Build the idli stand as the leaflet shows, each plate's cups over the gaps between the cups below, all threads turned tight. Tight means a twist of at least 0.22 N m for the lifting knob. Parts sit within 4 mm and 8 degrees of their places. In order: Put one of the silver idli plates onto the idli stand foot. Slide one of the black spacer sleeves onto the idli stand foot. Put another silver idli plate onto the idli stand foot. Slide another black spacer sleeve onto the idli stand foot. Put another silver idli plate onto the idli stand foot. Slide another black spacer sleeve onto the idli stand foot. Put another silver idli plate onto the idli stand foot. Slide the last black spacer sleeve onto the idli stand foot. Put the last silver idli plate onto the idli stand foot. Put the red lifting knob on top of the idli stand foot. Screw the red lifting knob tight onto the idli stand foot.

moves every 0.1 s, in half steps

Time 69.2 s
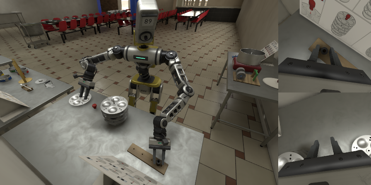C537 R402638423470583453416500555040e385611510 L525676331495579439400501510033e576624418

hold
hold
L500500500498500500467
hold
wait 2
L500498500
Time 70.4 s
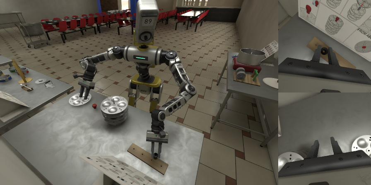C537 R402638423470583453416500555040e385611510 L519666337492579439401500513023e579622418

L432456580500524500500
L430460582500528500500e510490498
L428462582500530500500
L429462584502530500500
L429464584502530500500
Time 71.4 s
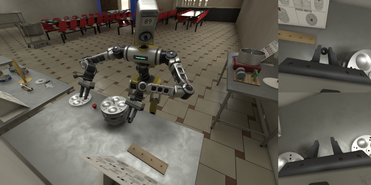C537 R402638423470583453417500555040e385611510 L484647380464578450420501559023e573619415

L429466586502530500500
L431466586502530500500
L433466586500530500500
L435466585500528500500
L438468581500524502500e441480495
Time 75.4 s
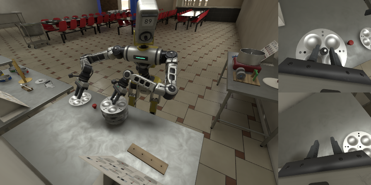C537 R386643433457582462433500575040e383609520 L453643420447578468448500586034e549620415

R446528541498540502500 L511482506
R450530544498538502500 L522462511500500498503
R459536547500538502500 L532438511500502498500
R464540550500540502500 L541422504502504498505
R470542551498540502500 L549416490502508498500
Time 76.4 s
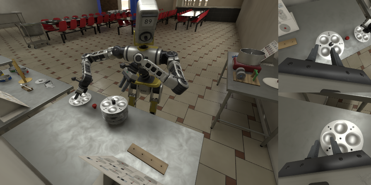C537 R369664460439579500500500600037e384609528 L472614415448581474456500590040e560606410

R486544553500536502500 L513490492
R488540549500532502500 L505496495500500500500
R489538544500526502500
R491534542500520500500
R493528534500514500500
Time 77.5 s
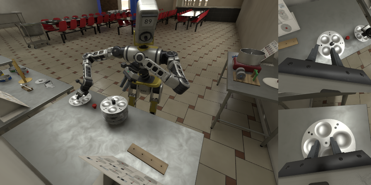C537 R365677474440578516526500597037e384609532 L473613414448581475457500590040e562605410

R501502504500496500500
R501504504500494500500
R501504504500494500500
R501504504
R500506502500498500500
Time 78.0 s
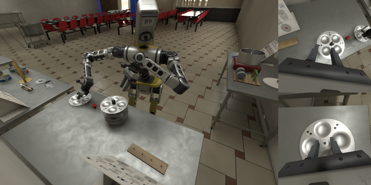C537 R365678475439578514522500597037e384608533 L473613414448581475457500590040e562605410

R500508500500498500500
R500508500
hold
hold
R500502500502500500464
hold
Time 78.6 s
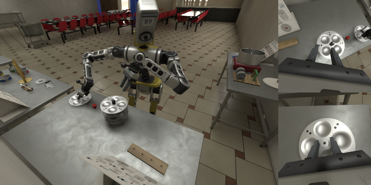C537 R365679475439578514521500598028e384609533 L473613414448581475457500590040e562605410

hold
hold
R500500500
R500484500
R501464496500498498500
R512446472498492500500
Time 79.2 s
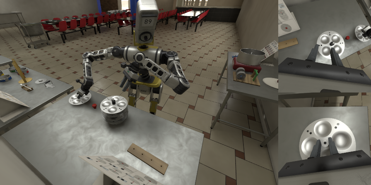C537 R365676475440579513521499598026e384607534 L473613414448581475457500590040e562605410

R522440448498484500500
R528448435500474500500
R528456437500466500500
R527464443500462502500
R526468449500462500500
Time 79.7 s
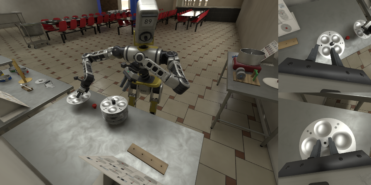C537 R371663461438578500500500600026e384609529 L473613414448581475457500590040e562605410

R527472451500462500500
R527472451500460500500
R529472451500460500500
R529472453498462500500
R531472452498462500500
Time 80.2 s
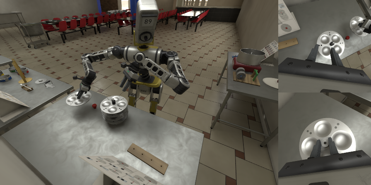C537 R380655447443578476461500592026e384608527 L473613414448581475457500590040e562605410

R531472454500462500500
R533474454500462500500
R533474454500462500500
R535474456500462500500
R535474456500462500500
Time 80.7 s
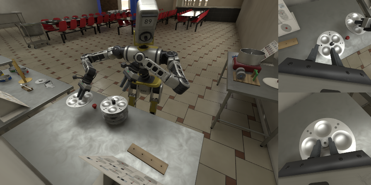C537 R388648435455578458431500573026e383609524 L473613414448581475457500590040e562605410

R538474457500460500500
R538474459500460500500e498492486
R540476459498462498500
R542476461498462498500
R543476463500462500500
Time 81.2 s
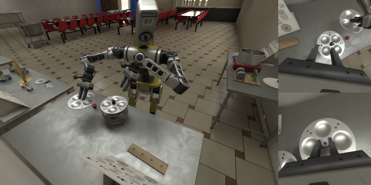C537 R399641424473578444410500543026e383608519 L473613414448581475457500590040e562605410

R545476464500462500500
R547476466500462500500
R548478468500462500500
R550478472500462500500
R552480473500462500500
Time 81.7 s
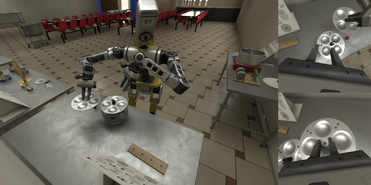C537 R412636415494579439400500509026e384609512 L473613414448581475457500590040e562605410

R555480477498462500500
R556482481498462500500
R559482487500460500500
R559486490500460500500
R560488496500462498500
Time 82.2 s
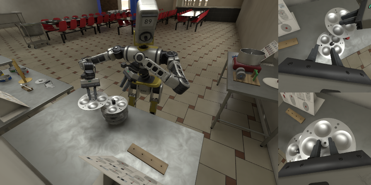C537 R425631410515578440403500476026e386610504 L473613414448581475457500590040e562605410

R561490500500462498500
R560492507500462500500
R561496512500462500500
R564496520500464500500
R563498524500466500500
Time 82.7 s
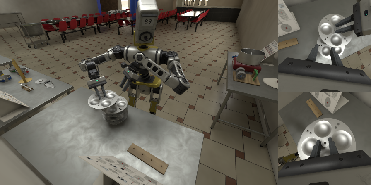C537 R443629412537578450419500441026e388612498 L473613414448581475457500590040e562605410

R559500527500474500500
R553504528500484500500
R540504524500492500500
R525502518
R512500510
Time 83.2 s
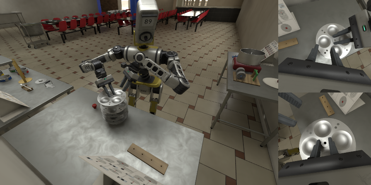C537 R456630419543578455428500430026e389613495 L473613414448581475457500590040e562605410

hold
R500500500
hold
R500502500
R500510500
R500518502
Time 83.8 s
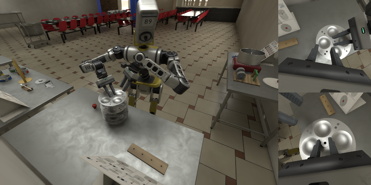C537 R456631419543578455428500431026e389614495 L473613414448581475457500590040e562605410

R500520502
R500518502
R500516502
R500514502
R500518500
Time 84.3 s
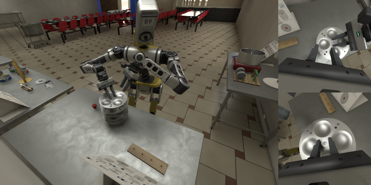C537 R456636420543578455428500431026e389616497 L473613414448581475457500590040e562605410

R500524500
R500522500
R500516500
hold
hold
hold
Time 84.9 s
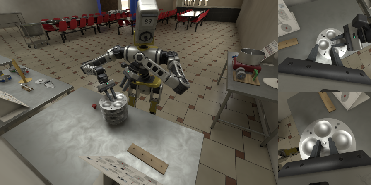C537 R457640420543578455428500431026e390617498 L473613414448581475457500590040e562605410

R500502500500498500511 L510494484500496500500
L521488466500490500500
L527484455500484500500
L525484453502482498500
R500502500 L520490458502486498500
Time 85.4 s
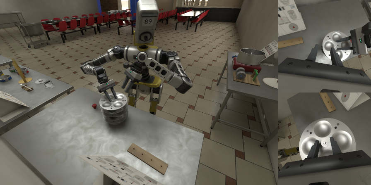C537 R456640420544578455429500430036e390617499 L478611407450581471449500586040e565603410

R498500500 L515498467500490498500
R491484509 L509500482
R481462517500502500503
R465438522500506500500e481462523
R453428520502510500500e480454526
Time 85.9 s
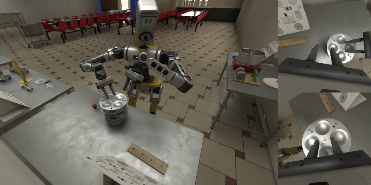C537 R454635422543578455428500431040e387613502 L480610402453582468444500583040e567602410

R442448505502522502500
R434476490502532502504
R436498482502538502500
R440510479502540502500
R444518481502540502500
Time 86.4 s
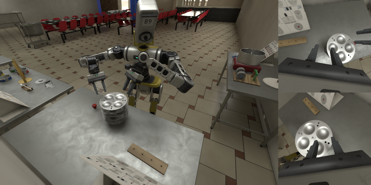C537 R436626421528580446411500455044e384607507 L480610402453582468444500583040e567602410

R445522483502538502504
R447526486502538502500
R447530488502540502500
R450534490502540500500
R452536492502538500504
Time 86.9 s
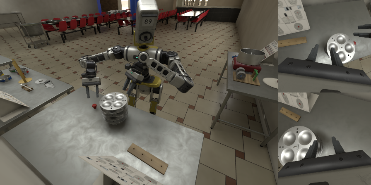C537 R422634417507581442401501490048e384609510 L480610402453582468444500583040e567602410

R453540495502538502500
R455542499502540502500
R458544503502540500500
R461544508502538500504
R466546514502538500500
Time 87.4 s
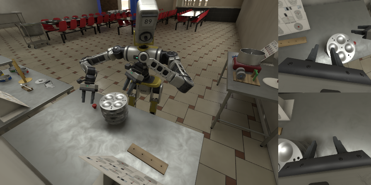C537 R410645417486582445403500526056e385612511 L480610402453582468444500583040e567602410

R471546519502538500500
R476548526504538499500
R479546532502540500500
R486546537502540500500
R490544540502538498500
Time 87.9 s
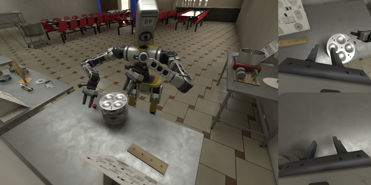C537 R404656424469583454417500555056e386617512 L480610402453582468444500583040e567602410

R493540544502538498500
R497536547502538500500
R503534546502536500500
R505530546502534498500
R507528545502528498500e501506508
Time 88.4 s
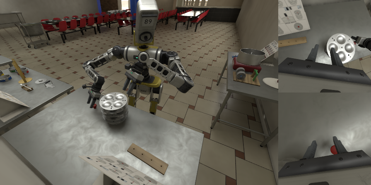C537 R403667437456584469443500582056e388622514 L480610402453582468444500583040e567602410

R509526545502520498500
R508520537502512500500
R509514529
R505508515
R501502506500500500500
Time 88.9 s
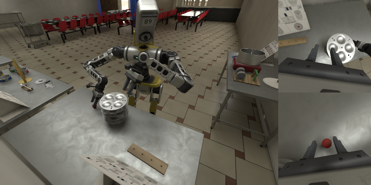C537 R405672445454585475451500587056e388622517 L480610402453582468444500583040e567602410

hold
hold
R497508505
R495516507
R497520507
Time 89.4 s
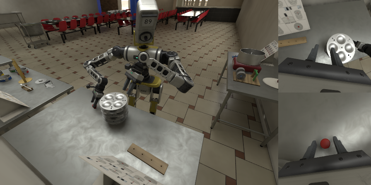C537 R405674447454585475452500587056e388622518 L480610402453582468444501583040e567602410

R498520502
R500518500
R500514500
R502510500
R500508500
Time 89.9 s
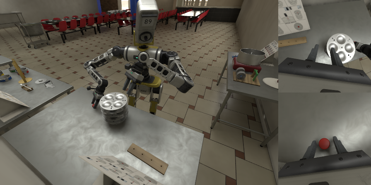C537 R405678447454585475451500587056e388623519 L480610402453582468444500583040e567602410

hold
R500502500
R500500500500500500460
R500500500500500500460
R500500500500500500460
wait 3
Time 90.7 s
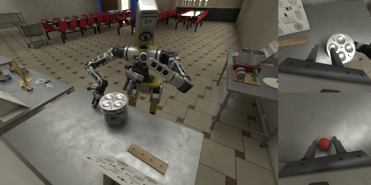C537 R405678447454585475452500587053e388623519 L480610402453582468444500583040e567602410

R500500500500500500463
hold
R500496500
R500482500
R501462496
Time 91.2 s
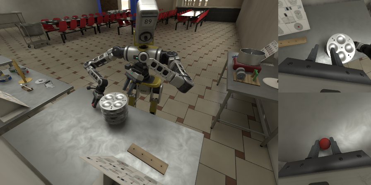C537 R405677447454585475451500587035e388623519 L480610402453582468444500583040e567602410

R505438483500494500500
R511420466500486500500
R519412452500476500500
R526412445500468500500
R531412442500464500500
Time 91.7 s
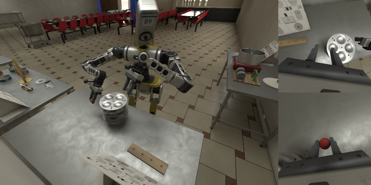C537 R409654436460585466435500576035e387619512 L480610402453582468444501583040e567602410

R535414442500464500500
R541418441500462500500
R548422444500462500500
R558426446498464500500e514476435
R569432450498464500500
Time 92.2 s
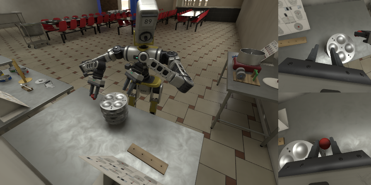C537 R421635422472585455415500553035e390614495 L480610402453582468444501583040e567602410

R583444460500462500500e522470434
R593460471500462498500e521468442
R597482486500466498500e524482449
R595502501500468500500
R579512510500476500500
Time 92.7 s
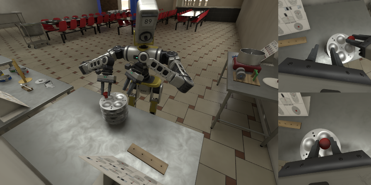C537 R447627416489585449402499520035e396609480 L480610402453582468444501583040e567602410

R559516513500486498500
R538516512
R526512508500498500500e508496489
R513506504e503490493
hold
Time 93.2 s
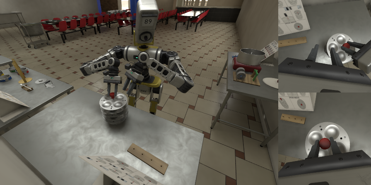C537 R455630418492585448401500516035e399610476 L480610402453582468444500583040e567602410

hold
hold
R500506502
R500512502
R500514502
R500514500
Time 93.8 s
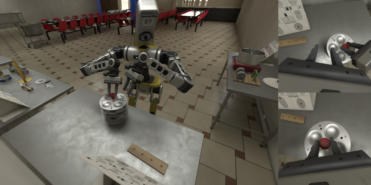C537 R455632419492585448401500516035e399611477 L480610402453582468444500583040e567602410

R500514500
R500512500
R500506500
hold
R500502500
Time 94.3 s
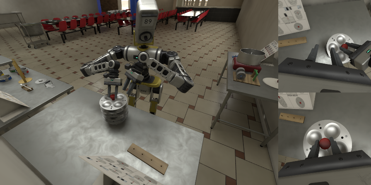C537 R455634419492585448401501516035e399612478 L480610402453582468444501583040e567602410

hold
R500502500500500502522 L504502497
L521506495
L543510489500504500500
L554516485502506500500
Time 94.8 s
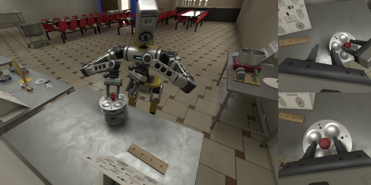C537 R455634419492585448401500516057e399612478 L486611400452582469446500584040e572603411

L554520483502506500500
L544520485
L531518491500504498500
R500500500506496499500 L515512495
R500500502514492498500
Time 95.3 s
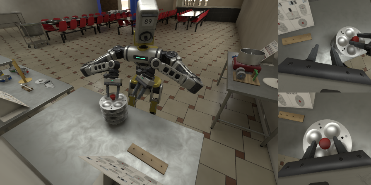C537 R455634419493587450401500514057e399612477 L495615398452583471448500586040e583607414

R500500502520486497500
R501502504526482498500
R501502504530480499500e500472488
R501502504530478499500e502462486
R501502504530478499500e505462483
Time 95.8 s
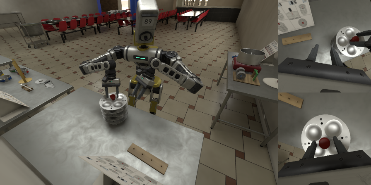C537 R455635420501596473400500496057e399606475 L495615398452583471448500586040e583607414

R501502506531480501500e509464480
R501500504531480503500e514460475
R501500504529480503500e515462477
R501502504523484504500e513470482
R500502502515490504500
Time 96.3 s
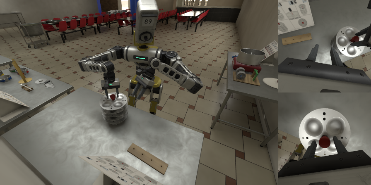C537 R455635421501600498402500480057e402597469 L495616398452583471448500586040e583607414

hold
R498500500502498500500
hold
R500500500
Re500494500
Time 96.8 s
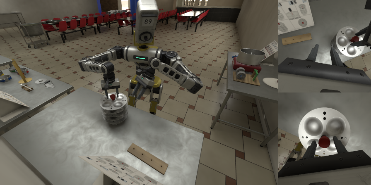C537 R455635421500600500402500478057e403596468 L495615398452583471448500586040e583607414

hold
R498500500500496500500e496482503
R498500500500474502500e494476503
R500498498500448500500
R500500500500430500500
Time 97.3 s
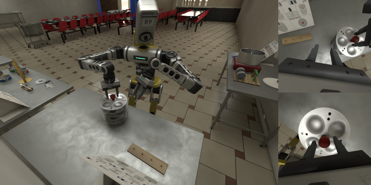C537 R455635421500600500411500454057e403592469 L495616398452583471448500586040e583607414

R500500500500422500500
R500500500500420500500
R500500500500420500500
R500500500500428500500
R500500500500442500500
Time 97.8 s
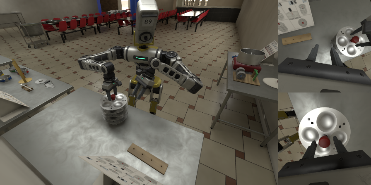C537 R455635421500600500457500410057e403593469 L495615398452583471448500586040e583607414

R500500500500466500500
hold
hold
hold
R500500500500500500460
R500500500500500500460
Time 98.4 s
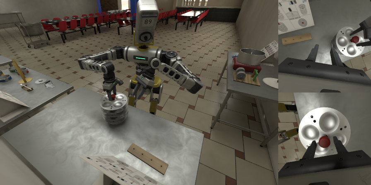C537 R455635421500600500471500404055e403593469 L495616398452583471448500586040e583607414

R500500500500500500460
R500500500500500500490
R500500500500518500490
R500500500500550500490
R500500500500580500500
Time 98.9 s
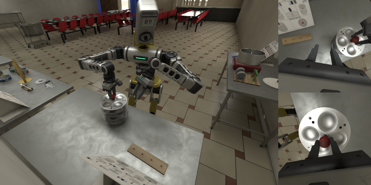C537 R455635421500600500456500410035e403593469 L495616398452583471448500586040e583607414

R500500500500596500500
R500502498500600500500
R500502498500602500500
R500502498500604500500
R500502498500604500500
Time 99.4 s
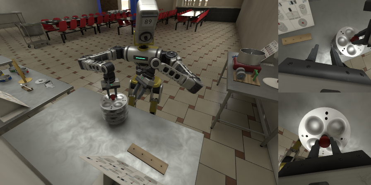C537 R455635421500600500402500480035e403593469 L495615398452583471448500586040e583607414

R498502498500604500500e500494500
R498502498500604500500
R498502498500604500500
R498502498500604500500
R498502498500604500500
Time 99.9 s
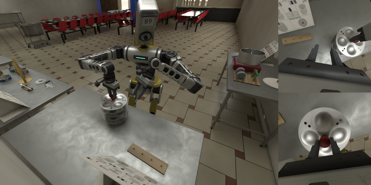C537 R455635421500600500427500569035e403592469 L495616398452583471448500586040e583607414

R498502498500604500500
R498502498500604500500
R498502498500604500500
R498502498500598500500
R498502500500586500500
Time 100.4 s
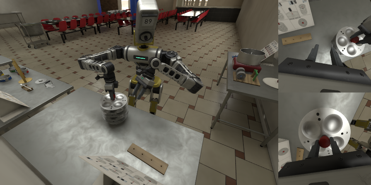C537 R455635421501600500512500599035e403593469 L495615398452583471448500586040e583607414

R498502500500560500500
R498502500500528502500
hold
hold
R498502500500500500513
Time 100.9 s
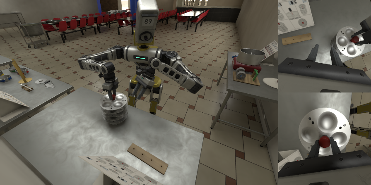C537 R455635421500600500539500592035e403593469 L495615398452583471448500586040e583607414

hold
hold
hold
R500500500500494500500
R500500500500464500500
